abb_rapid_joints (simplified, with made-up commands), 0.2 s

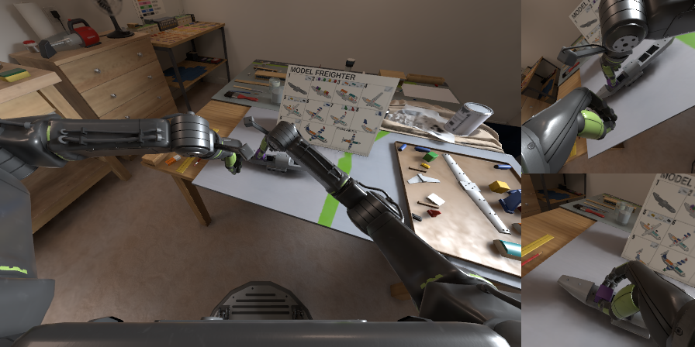R joints 53 12 -51 86 21 -78 75, 608 -3 69, 12 38 -92, 96 -29 0, 23, tips 16 28 124, 23 67 125, 7 65 126, -10 43 56, -22 42 51. L joints 98 41 -97 122 60 -69 70, 453 79 141, 0 -1 -100, -95 32 0, 0, tips 15 -41 124, 24 -49 125, 6 -50 125, -10 -41 61, -21 -40 55. Torso joints 276. Base. Head 0 49. Camera 99 1 534, 65 0 -76, 0 -100 0
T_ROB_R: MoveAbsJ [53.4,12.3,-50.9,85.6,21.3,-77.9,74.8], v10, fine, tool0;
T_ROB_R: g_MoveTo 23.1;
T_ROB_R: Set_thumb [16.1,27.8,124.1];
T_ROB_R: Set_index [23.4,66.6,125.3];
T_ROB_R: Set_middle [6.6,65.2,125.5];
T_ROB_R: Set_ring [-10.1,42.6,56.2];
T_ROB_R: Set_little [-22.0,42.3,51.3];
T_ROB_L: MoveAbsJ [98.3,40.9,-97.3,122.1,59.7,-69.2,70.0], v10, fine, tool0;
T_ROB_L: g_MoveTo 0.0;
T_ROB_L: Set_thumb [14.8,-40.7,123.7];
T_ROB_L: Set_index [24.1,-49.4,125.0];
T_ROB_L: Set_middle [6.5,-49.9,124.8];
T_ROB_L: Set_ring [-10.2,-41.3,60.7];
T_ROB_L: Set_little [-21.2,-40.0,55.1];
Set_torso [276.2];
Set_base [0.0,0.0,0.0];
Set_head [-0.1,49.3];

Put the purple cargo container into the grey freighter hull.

T_ROB_R: MoveAbsJ [52.7,12.8,-51.1,86.3,20.6,-77.2,74.9], v20, fine, tool0;
T_ROB_R: g_MoveTo 7.8;
T_ROB_R: Set_thumb [13.5,41.0,120.8];
T_ROB_R: Set_index [22.5,58.3,123.1];
T_ROB_R: Set_middle [6.1,57.4,123.2];
T_ROB_R: Set_ring [-10.5,42.0,56.8];
T_ROB_R: Set_little [-21.6,42.3,51.2];
T_ROB_L: MoveAbsJ [98.3,40.8,-97.3,122.1,59.8,-69.2,70.0], v10, fine, tool0;
T_ROB_L: Set_thumb [15.0,-44.3,122.5];
T_ROB_L: Set_index [22.7,-47.2,124.4];
T_ROB_L: Set_middle [6.3,-48.3,124.1];
T_ROB_L: Set_ring [-10.4,-41.6,60.7];
T_ROB_L: Set_little [-21.0,-39.5,55.1];
Set_base [0.1,-0.1,0.0];
